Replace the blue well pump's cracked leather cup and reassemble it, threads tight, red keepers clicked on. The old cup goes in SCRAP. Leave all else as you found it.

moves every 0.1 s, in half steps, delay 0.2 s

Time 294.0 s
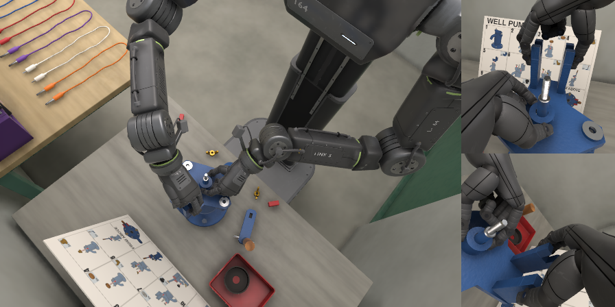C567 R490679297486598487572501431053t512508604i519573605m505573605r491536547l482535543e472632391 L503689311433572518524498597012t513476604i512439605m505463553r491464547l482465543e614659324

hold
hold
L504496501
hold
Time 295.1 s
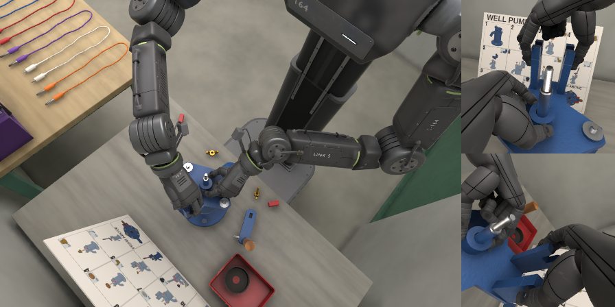C567 R490681297486598486572501431055t512506604i519574605m505574606r491536547l482535543e473633391 L503691310433572518524498597014t512478604i512439605m505463553r491464547l482465543e614659324

Rt500499500i500502500m500502500 Lt501501500i500498500
Rt500495499i500505500m500505500r500499501l500499501 Lt501506500i500494500m500500501r500501501l500501501
Rt500489499i500510500m500510500r500498503 Lt501515500i500490500m500501505r500500503
Rt500487499m500512500r500498505l500499503 Lt500512500i500492500m500500505r500502505l500502504
R502496502t501489499i501508499l501498505 Lt500507500i501497500m500500505r500501503
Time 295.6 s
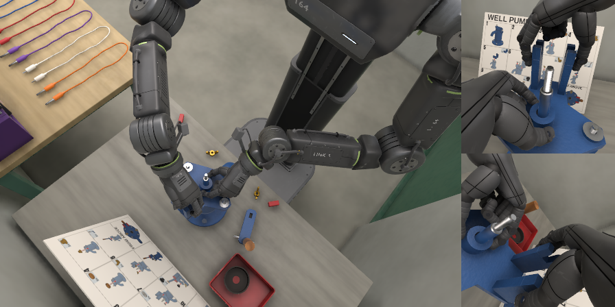C567 R490681297486598487572501431064t512502604i519579605m505579605r491535548l481535543e473633391 L503691310433572518524498597021t513482604i512434605m505463554r491464548l482465543e614659324

Rl500499503 Li501502500m500500505r500502503l501502503
Rt500498500m501502500r500500502l500500502 Lr500501503l501500504
Rl500500501
Ri500499501m501500500r500500502
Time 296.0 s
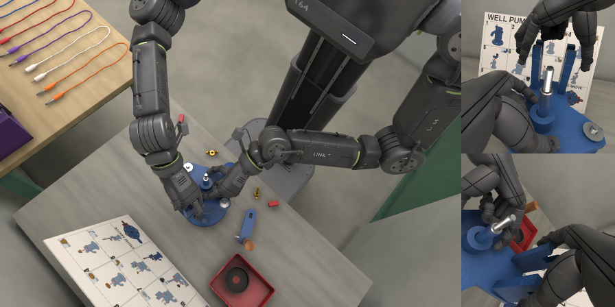C567 R490681297486598487572501431080t513490603i520589604m505589606r491534552l482533548e473633391 L503691310433572518524498597032t513491604i513429605m505463560r491466552l482468547e614659324

Rt500501500l501500501 Lr500500501
Rr500500502l501500501 Lr500500501
Rm500499500
R502490502l500500501 L508490499
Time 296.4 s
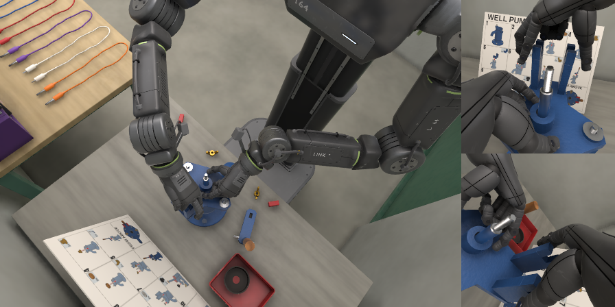C567 R490681297486598487572501431080t512490603i520588605m506589606r491534554l482533549e473633391 L503691310433572518524498597032t513491604i513430605m505464562r491467555l482467550e614659324

R500476502 L519482497
R499452504i500501500 L534466494498502500500e533490478
R499434506500502498500 L547456490496504497500t500502500i500498500e541484467
R495432515503506492500 L548456491495508485500t500508500i500492500
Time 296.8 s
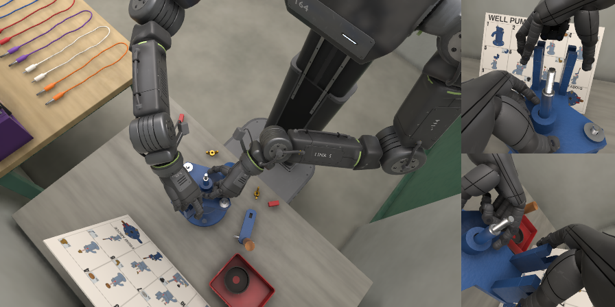C567 R490679297486598487572501431080t512490603i520587605m506589606r491534555l482533550e472632391 L505690310433572518524498597032t513491604i513430605m505464562r492467555l482467550e616659323

R489438528506510487500 L544466492493512472500t500514500i500487500
R478456545512514478500 L535480496488514463500t500517499i500484499
R469472559514518470500 L529488499485516459500i500488499
R467486571515520464500 L526492503481518458500
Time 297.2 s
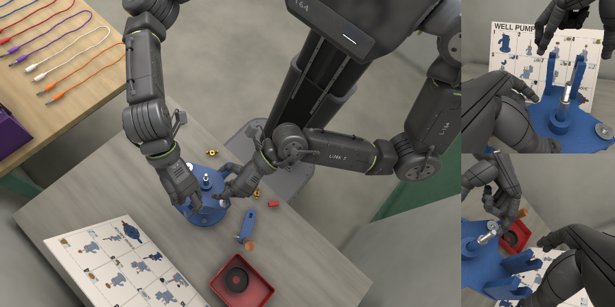C567 R489669300489599489570500428080t513490603i520588605m506589606r491534555l482533550e468629394 L512684308440578518528499596046t513501604i513420605m505464562r492467555l482467550e620656317

R471494578513522464500 L526494503481518458500
R483504582508524465500t500499500i500501500m500501500 L524492504479520460500e474512522
R497514585505528470500 L524492504477520461500e472542621
R512526590500530476500 L528496505475520461500e470550684
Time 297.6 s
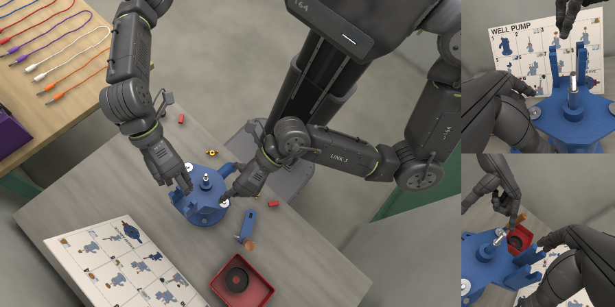C567 R484666311508600497560493421080t513490603i520588605m506589606r491534555l482533550e466629405 L517683308462591515537500593059t513510603i513413604m505464562r492467555l482467550e617655313

R527534595495532481500 L534500504472520462500e470536688
R539540597491534484500 L538502503472520464500e478516640
R547546596488536488500 L536502501471522468500e490504590
R552552593489534492500 L535502498471526470500e504500543
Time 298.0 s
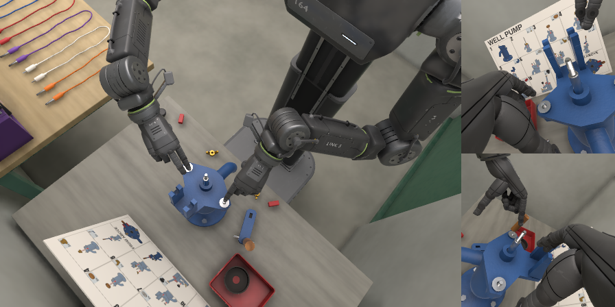C567 R486671326521598494544485412080t512489603i520588605m506590606r491534555l482533550e468631424 L522682309483598505548504587059t513510603i513413604m505464562r492467555l482467550e613662339

R553556587489532494500 L533500498472528475500e516498513
R550564580491526496500 L533500500474530477500
R548574572492520499500 L534498502475534481500
R542588559 L534498502477536483500
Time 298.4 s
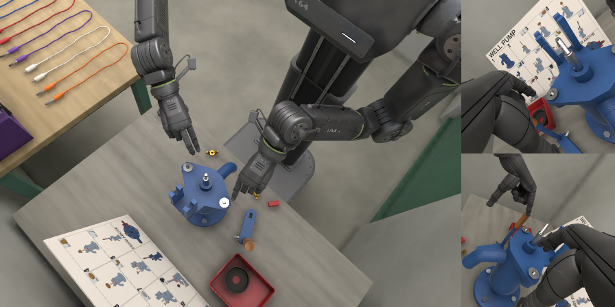C567 R493679340523596483525478406080t512489603i520588605m506590606r491534555l482533550e473630443 L527683308499600491562508578059t513510603i513413604m505464562r492467555l482467550e615662344

R536602545500504502500 L536500503479538484500e549492477
R532614534505498507500 L535500500483540485500e549490489
R528620525510496510500 L535500500484544487500e551488497
R528622523516498515500 L535504500488546488500e554486494
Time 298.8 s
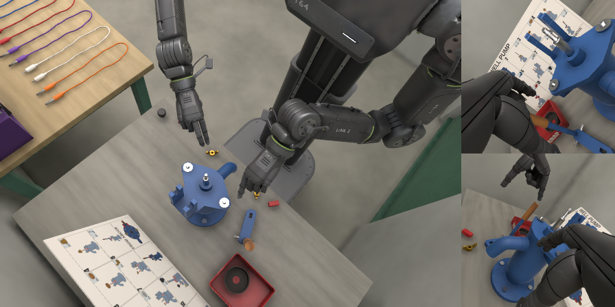C567 R500694350522595479519475405080t512489603i520588605m506590606r491534555l482533550e479633449 L533682308506597477577510563059t513510603i513412604m505464562r492467555l482467550e622660341

R529622522521500520500 L536510505492546488500e557482478
R529618520524502527500 L534526504498546491500
R527608517525504529500 L533542508503546492500
R522588514522504524500 L530568512511546494500
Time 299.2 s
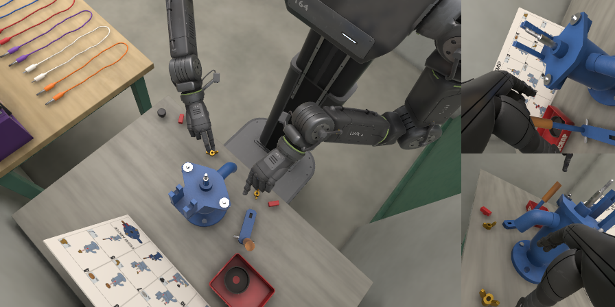C567 R504714354514598488522485404080t512489603i520588605m506590606r491534555l482533550e487642446 L538683308506595469591507541059t513510603i513412604m505464562r492467555l482467550e631658338

R515562509517504519500 L530588516517544497500
R509536506 L527606519521544498500
L525618521525542498500
L525622521527542497500
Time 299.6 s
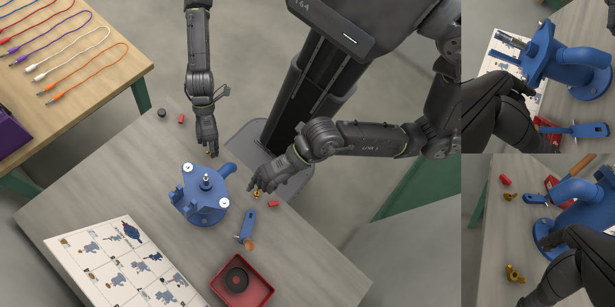C567 R506728356501600499521499402080t512489603i520588605m506590606r491534555l482533550e497649443 L543695310501596473599503516059t513510603i513412604m505464562r492467555l482467550e640652328

L523620520529540497500
L521616518529540495500
L519608516527538495500
L516586511521530496500
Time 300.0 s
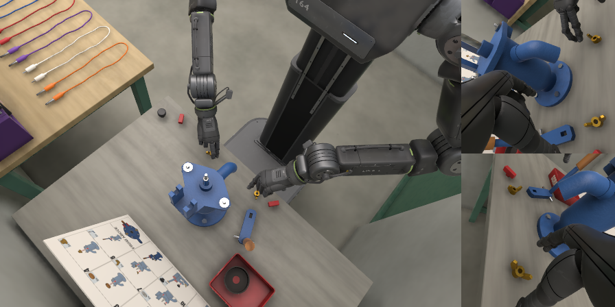C567 R507730356500600500521500402080t512489603i520588605m506590606r491534555l482533550e498649443 L546714315498599487600501492060t513510603i513412604m505464562r492467555l482467550e640649316

L513562506515520497500
L508536503
L506518503
hold
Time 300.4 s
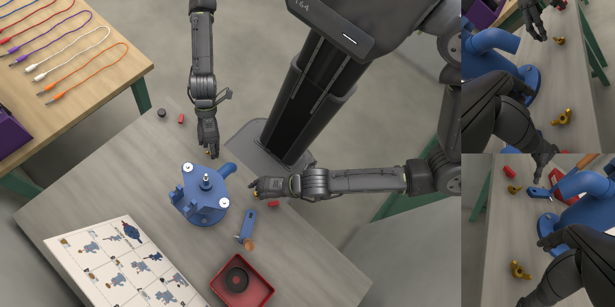C567 R507730356500600500521500402080t512489603i520588605m506590606r491534555l482533550e498649443 L548728317500600499597500476060t513510603i513412604m505464562r492467555l482467550e634647308

L502500502500502500500
hold
hold
hold
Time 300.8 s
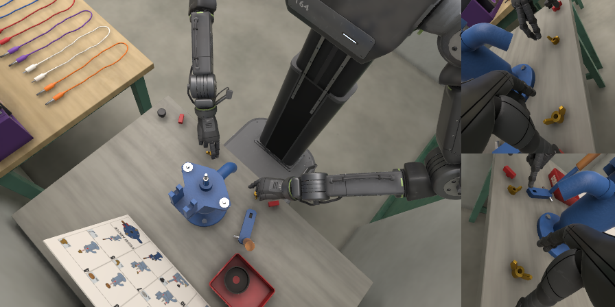C567 R507730356500600500521500402080t512489603i520588605m506590606r491534555l482533550e498649443 L549730317500600500597500475060t513510603i513412604m505464562r492467555l482467550e634647307

hold
hold
L499500504
hold
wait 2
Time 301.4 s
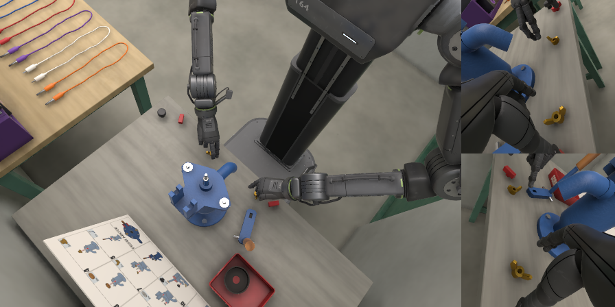C567 R507730356500600500521500402080t512489603i520588605m506590606r491534555l482533550e498649443 L549730317500600500597500475060t513510603i513412604m505464562r492467555l482467550e634647307

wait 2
Li501499500m500500504
Li503498500m499496520
Li506498500m498479536
Li506499500m499459537
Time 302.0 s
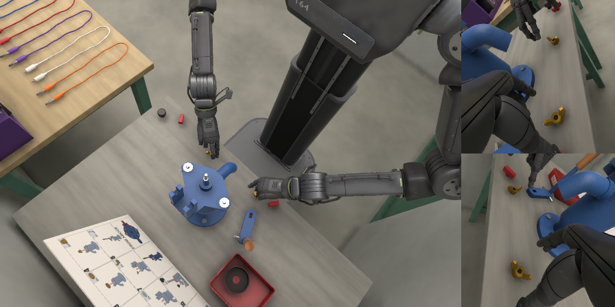C567 R507730356500600500521500402080t512489603i520588605m506590606r491534555l482533550e498649443 L548730317500600500597500475060t513510603i514412604m506464568r492467555l482467550e634647307

Lm499451524
Lm502467508
Lm502482501
hold
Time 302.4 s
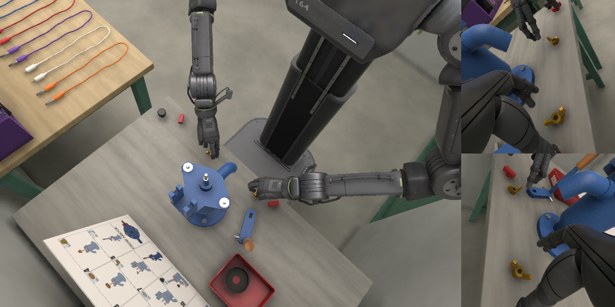C567 R507730356500600500521500402080t512489603i520588605m506590606r491534555l482533550e498649443 L548730317500600500597500475080t513510603i520411604m504417606r492467555l482467550e634647307

hold
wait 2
R503512492500506500500t500503501i500497501m500497500 L493512505t500493501i500505501m500503499
R505526485500510500500t500508502i500491501m500492500 L485524505t500487501i500511501m500508499
R506542479500514500500t500511501i500488500m500489499 L478540508t500485501i500514501m500511500
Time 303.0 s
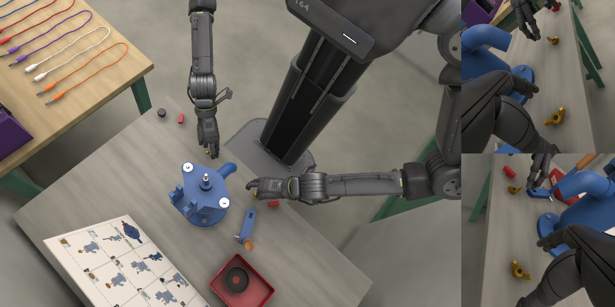C567 R507730356500600500521500402080t512489603i520588605m506590606r491534555l482533550e498650443 L548730317500600500597500475080t513510603i520411604m506411606r492467555l482467550e633648307

R504550478500512500500t500511501m500489500 L477548506t500487500i500512500m500512500
R503550484500510500500t500510500i500496498m500488500 L485550505t500487500i500511500m500513500
R501544492t500510499i500495499m500488500 L491544502t500487500i500511500m500512500
R502532498t500510500i500489500m500488500 L498532502t500492500i500511500m500512500
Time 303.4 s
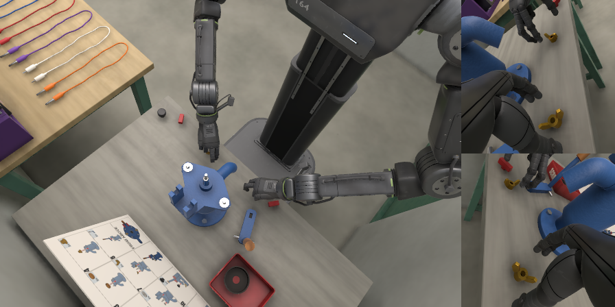C567 R507736353500600500514500401062t513501605i520575606m506578605r491534555l482533550e503654438 L545736318500600500597500474056t513494604i520427606m505423605r492467555l482467550e627651309

R502520502t500511500i500488500m500489500 L500520502t500495500i500505500m500510500
R502510502t500509500i500493500m500495500 L502510500t500497500i500504500m500505500
Rt500503500i500495500m500496500 Lt500499500m500501500
Rt500503500 Lt500494499i500505499m500502499r500499499l500500499
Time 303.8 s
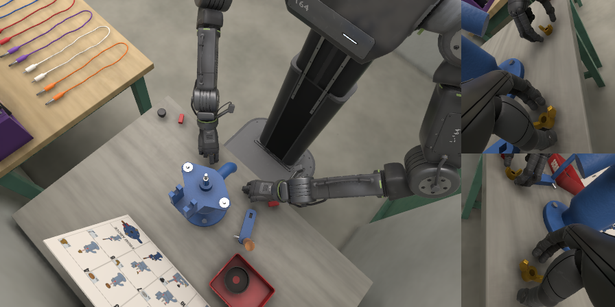C567 R507742352500600500512500401038t513513605i520564605m506563605r491534555l482533550e504655435 L544741318500600500597500475034t513484604i520437606m505437605r492467555l482467550e624652309

Ri500498500 Lt500497500i500504500m500504500r500499500l500500501
Rt500508499i500496500m500496499r500500498l501500499 Lt500496500i500505500m500505500r500500501l500500501
Rt500504500i500495500m500495500r501500500l500499500 Lt500497500i500504500r500500501l500500501
Rt500505500i500495500m500495500r500500501 Lt500496500i500505500m500505500
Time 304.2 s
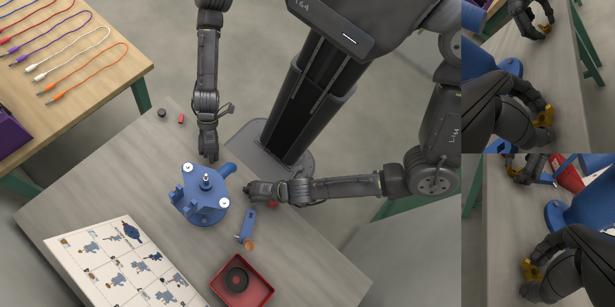C567 R507742352500600500512500401031t513517605i520561605m506561605r491534555l482533550e504655435 L544742318500600500597500475026t513480604i520442605m505440605r492466555l482467550e624652309

Rt500504500i500495500m500496500r500500501l500500501 Lt500496500i500505500m500505500
Rt500504500i500495500m500495500 Li500505500m500505500
Rt500504500i500495500m500495500 Lt500497500i500505500m500505500
Rt500504500i500495500m500495500 Lt500496500i500506500m500505500
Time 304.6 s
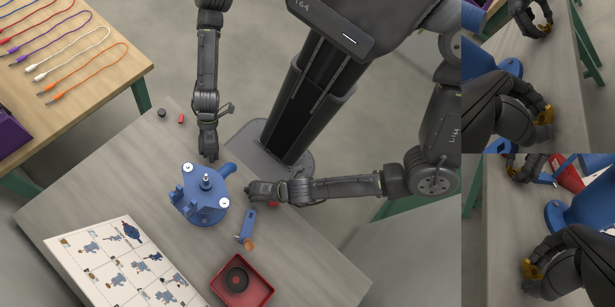C567 R507742352500600500512500401019t513523605i520555605m506555605r492534556l482533550e504655435 L544742318500600500597500475016t513476604i520447606m505446605r492466556l482467551e624652309

Rt500505500i500495500m500495500 Lt500501500i500501500m500505500
Rt500501500i500497500m500499500 Lt500498499i500502499m500501499
Rt500506498i500498499m500498499l500500499 Lt501492498i499503499m500502499r500500499l500500499
Rt501511497i499496498m499497498r500500498l500500498 Lt501487496i499505498m500503498r500500497l501500498
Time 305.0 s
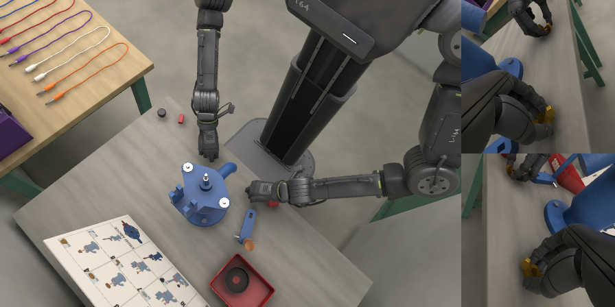C567 R507742352500600500512500401012t513525605i520550606m506550606r492534556l482533550e504655435 L544742318500600500597500475013t513476605i520451606m506450606r492466556l482467551e624652309

Rt501514496i499495498m499495498l501500498 Lt501490498i499504499m500503499
Rt501512496m499495497r500500497l501500498 Li499505498m499504498l501500498
Rt501512496i499493498m500493497l501500498 Lr500500498l501500498
Rr500500498 Lr500500498
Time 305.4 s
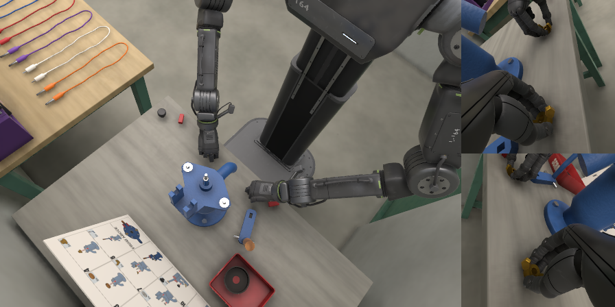C567 R507742352500600500512500401011t513527605i520550605m505551605r492534554l482533548e504655435 L544742318500600500597500475011t513474604i520451606m506450605r492466553l482467549e624652309

Rm500494498r500500498l500500498 Lt501490497r500500498l500500498
Lr500500498l500500498
Rr500500498l500500498 Lr500500498
Li499505498r500500498l500500498
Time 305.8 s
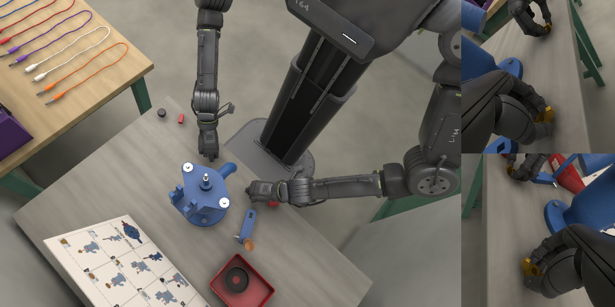C567 R507742352500600500512500401010t513527604i520550606m505550605r492533551l482533546e504655435 L544742318500600500597500475011t513474604i520451605m505450605r492466551l483467546e624652309

Rr500500498l500501498 Li499506498m500505498r500499498
R502494502 L500494502t501490497l500499498
R500482502 L500482502
R500460502r500501499l500501499 L500460500500498500500t500489497r500499499
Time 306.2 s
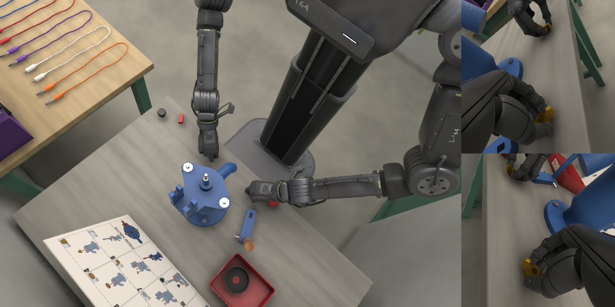C567 R507742352500600500512500401010t513527604i520550606m505550605r492533549l482534544e504655435 L544742318500600500597500475010t513474604i520451605m505450605r492466549l482467544e624652309

R498434500498498500500 L500434498l500499499
R494410497500492500500 L498410491500494500500
R487390492500486500500 L493390484500490500500t501488496r499499499
R478376486500480500500r500501499 L486376477500484500500
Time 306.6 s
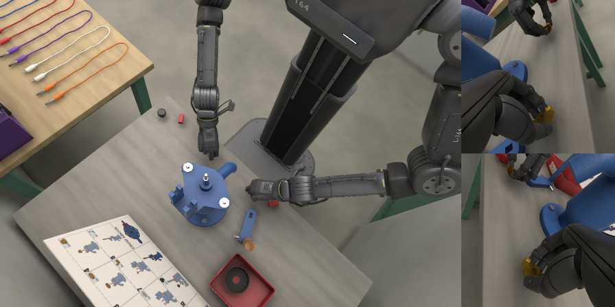C567 R507735352500600500513500401010t513527604i520550606m505550605r492534548l482535543e502653440 L544735318500600500597500475010t512474604i520451605m505450605r492465548l482466543e629650309

R475366483500476500500 L485366473500482500500
R473362481500474500500 L483362470500480500500
R473362481500474500500 L483360468500480500500
R473366479500474500500t502512496r499501499 L480366468500480500500
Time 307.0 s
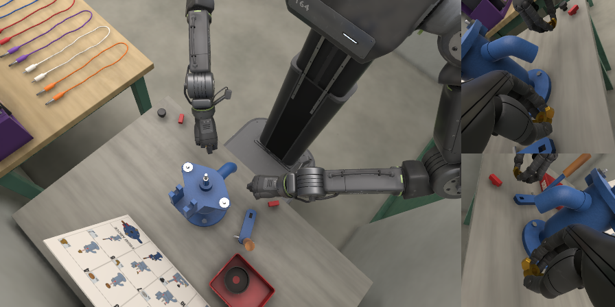C567 R504715350500600500523500403010t513527604i520550606m505550605r492535547l482535543e491646442 L542715314500600500599500483010t512473604i520451605m505449605r491464547l482465543e635647307

R472374475500474498500 L476374467500482500500
R472394464500478498500 L465392467500484500500
R470420452500482498500 L451418469500488500500
R471450436 L434448470500492500500
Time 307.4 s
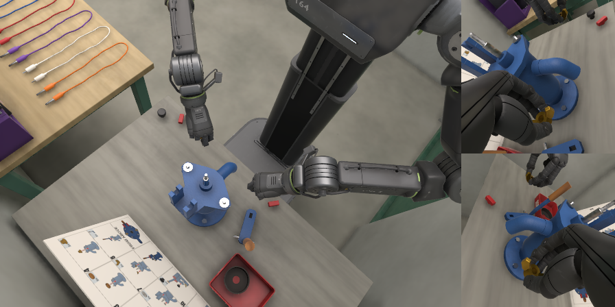C567 R499694346500600500537500407010t513527604i520550606m505550605r491536547l482535543e480640439 L539694309500600500600500494010t512473604i520451605m505449605r491464547l482465543e635644303

R472474422500494500500 L422474469
R474492412 L414492470
R474500410 L412502470
R478504423 L423504474
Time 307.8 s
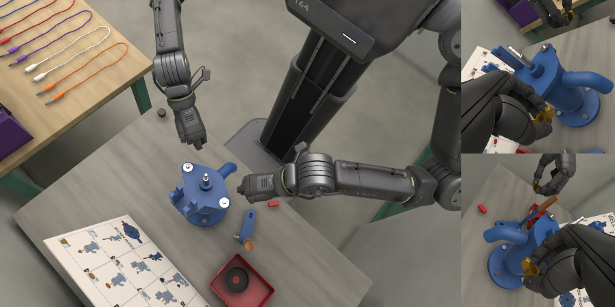C567 R494686335500600500543500410010t513527604i520550606m505550605r491536547l482535543e477641427 L528686304501600500600499499010t512473604i520451605m505449605r491464547l482465543e623647300

R485502440 L442502481
R490500464 L463500489t502489497i499506498m500506497
R497498481
hold
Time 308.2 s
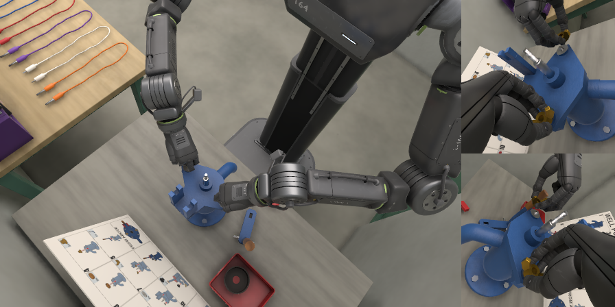C567 R491687323500600501543500410010t513527604i520550606m505550605r491536547l482535543e477642416 L516686299501600500600499499010t512473604i520451605m505449605r491464547l482465543e612648299

hold
hold
hold
R502500502
